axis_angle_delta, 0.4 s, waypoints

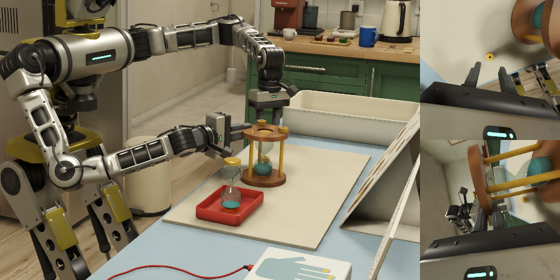R 502 130 939, 31 95 0, 0 0 -100, 12. L 486 274 901, 0 0 -100, -45 -89 0, 40. Base. Camera 1401 -1405 1451, -53 80 -29, 83 56 3

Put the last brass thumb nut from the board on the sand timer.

right position: 0.0 0.0 0.0; rotation: 0.77 -0.36 -0.52 0.2; gripper: 0.0
left position: 0.0 0.0 -5.3; rotation: 0.00 -0.01 1.00 23.1
base: 0.0 0.0 0.0
